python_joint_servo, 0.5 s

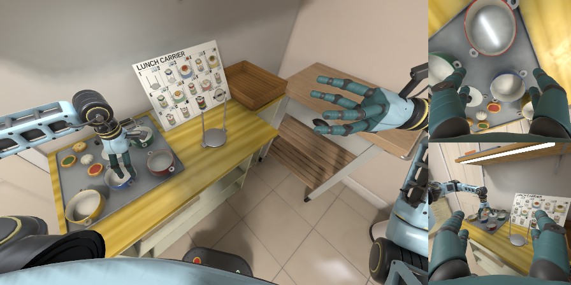R joints 25 27 11 113 -69 88 -127, 440 -154 354, 12 99 -7, 99 -13 -3, 112, tips 19 -66 131, 19 66 131, -19 66 131, -19 -66 131. L joints 50 90 -58 126 -96 84 -125, 364 357 102, 2 2 -100, -95 -30 -3, 109, tips 19 63 131, 19 -63 131, -19 -63 131, -19 63 131. Torso joints 731. Base. Camera 127 16 565, 61 12 -78, 20 -98 0
right.servo_j([0.438, 0.463, 0.198, 1.971, -1.209, 1.533, -2.223])
right.gripper.move(0.112)
right.move_thumb(0.019, -0.066, 0.131)
right.move_index(0.019, 0.066, 0.131)
right.move_middle(-0.019, 0.066, 0.131)
right.move_ring(-0.019, -0.066, 0.131)
left.servo_j([0.880, 1.566, -1.004, 2.207, -1.680, 1.472, -2.187])
left.gripper.move(0.109)
left.move_thumb(0.019, 0.063, 0.131)
left.move_index(0.019, -0.063, 0.131)
left.move_middle(-0.019, -0.063, 0.131)
left.move_ring(-0.019, 0.063, 0.131)
torso.move(0.731)
base.move(0.000, 0.000, 0.000)

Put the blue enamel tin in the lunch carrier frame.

right.servo_j([0.439, 0.463, 0.196, 1.970, -1.211, 1.533, -2.224])
left.servo_j([0.789, 1.797, -1.115, 2.202, -1.627, 1.227, -2.420])
left.move_index(0.019, -0.063, 0.132)
left.move_middle(-0.019, -0.063, 0.132)
left.move_ring(-0.019, 0.063, 0.132)
